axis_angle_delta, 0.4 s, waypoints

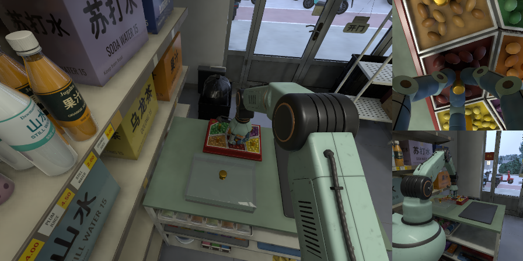R 603 145 55, 3 1 -100, 80 -60 1, 8, tips 0 -11 146, 11 6 146, -11 6 146. Base. Camera 48 225 724, 65 12 -75, 19 -98 0

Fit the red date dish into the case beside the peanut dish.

position: -0.8 0.1 2.3; rotation: -0.03 0.09 1.00 0.3; gripper: 1.6; thumb: 0.0 -0.5 0.0; index: 0.4 0.2 0.0; middle: -0.4 0.2 0.0
